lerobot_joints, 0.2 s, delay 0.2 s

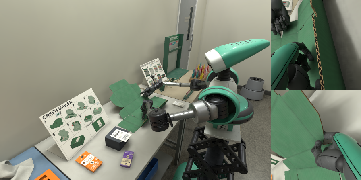R joints 52 37 -42 59 111 -52 47, 648 -168 82, 1 99 -10, 78 -7 -62, 0, tips 33 78 95, 28 112 121, 6 40 64, -10 37 59, -22 37 54. L joints 80 36 -96 93 70 -35 -21, 539 22 1, 33 7 -94, -21 98 -1, 30, tips 17 -16 107, 16 -78 107, 6 -44 74, -10 -40 66, -22 -39 59. Torso joints 266. Base. Camera 54 990 758, 46 -78 -43, -86 -50 -1
{"right_j1.pos": 51.9, "right_j2.pos": 37.2, "right_j3.pos": -42.1, "right_j4.pos": 59.4, "right_j5.pos": 110.9, "right_j6.pos": -51.9, "right_j7.pos": 47.0, "right_grip.pos": 0, "right_thumb_x.pos": 32.7, "right_thumb_y.pos": 78.1, "right_thumb_z.pos": 94.6, "right_index_x.pos": 27.9, "right_index_y.pos": 111.8, "right_index_z.pos": 120.9, "right_middle_x.pos": 5.6, "right_middle_y.pos": 39.9, "right_middle_z.pos": 64.2, "right_ring_x.pos": -9.6, "right_ring_y.pos": 37.4, "right_ring_z.pos": 59.1, "right_little_x.pos": -22.0, "right_little_y.pos": 37.3, "right_little_z.pos": 54.2, "left_j1.pos": 80.3, "left_j2.pos": 36.4, "left_j3.pos": -95.9, "left_j4.pos": 93.3, "left_j5.pos": 69.9, "left_j6.pos": -34.7, "left_j7.pos": -21.3, "left_grip.pos": 31, "left_thumb_x.pos": 16.6, "left_thumb_y.pos": -16.0, "left_thumb_z.pos": 106.8, "left_index_x.pos": 15.9, "left_index_y.pos": -78.1, "left_index_z.pos": 107.5, "left_middle_x.pos": 6.3, "left_middle_y.pos": -43.6, "left_middle_z.pos": 74.4, "left_ring_x.pos": -9.7, "left_ring_y.pos": -40.3, "left_ring_z.pos": 66.2, "left_little_x.pos": -21.5, "left_little_y.pos": -39.1, "left_little_z.pos": 59.4, "t1.pos": 265.6, "forward.pos": 0.0, "left.pos": 0.0, "turn_left.pos": 0.0}

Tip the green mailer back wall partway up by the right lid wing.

{"right_j1.pos": 29.5, "right_j2.pos": 46.3, "right_j3.pos": -30.4, "right_j4.pos": 86.7, "right_j5.pos": 113.4, "right_j6.pos": -34.6, "right_j7.pos": 27.2, "right_grip.pos": 0, "right_thumb_x.pos": 32.7, "right_thumb_y.pos": 78.0, "right_thumb_z.pos": 94.6, "right_index_x.pos": 29.6, "right_index_y.pos": 107.6, "right_index_z.pos": 121.7, "right_middle_x.pos": 5.5, "right_middle_y.pos": 39.3, "right_middle_z.pos": 64.2, "right_ring_x.pos": -9.6, "right_ring_y.pos": 37.4, "right_ring_z.pos": 59.0, "right_little_x.pos": -21.9, "right_little_y.pos": 37.3, "right_little_z.pos": 54.1, "left_j1.pos": 79.3, "left_j2.pos": 35.6, "left_j3.pos": -97.2, "left_j4.pos": 91.6, "left_j5.pos": 69.7, "left_j6.pos": -32.9, "left_j7.pos": -21.5, "left_grip.pos": 35, "left_thumb_x.pos": 19.6, "left_thumb_y.pos": -14.0, "left_thumb_z.pos": 107.8, "left_index_x.pos": 15.0, "left_index_y.pos": -81.7, "left_index_z.pos": 110.2, "left_middle_x.pos": 6.4, "left_middle_y.pos": -43.5, "left_middle_z.pos": 74.5, "left_ring_x.pos": -9.7, "left_ring_y.pos": -40.4, "left_ring_z.pos": 66.3, "left_little_x.pos": -21.2, "left_little_y.pos": -39.1, "left_little_z.pos": 59.7, "t1.pos": 265.2, "forward.pos": 0.0, "left.pos": 0.1, "turn_left.pos": 0.0}
